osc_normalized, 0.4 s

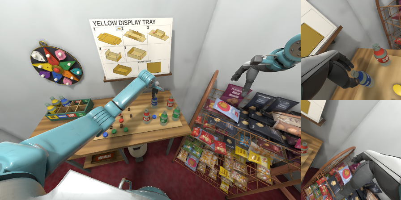R 565 -254 338, 0 0 -100, 100 0 0, 96, tips 15 -12 123, 21 106 124, 4 106 125. L 637 130 137, 3 0 -100, -100 5 -3, 35, tips 15 -22 125, 21 -72 125, 4 -72 125. Base. Camera 123 22 595, 69 19 -70, 26 -96 0

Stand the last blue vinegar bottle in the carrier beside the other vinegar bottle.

[0.000, 0.000, 0.000, 0.000, 0.000, 0.000, -1.00, 0.000, 0.000, 0.000, 0.000, 0.000, 0.000, 0.000, 0.000, 0.000, 0.001, 0.001, -0.042, 0.000, 0.000, 0.000, 0.55, 0.001, -0.022, 0.001, 0.000, 0.026, 0.000, 0.000, 0.043, 0.000, 0.000, 0.000, 0.000]
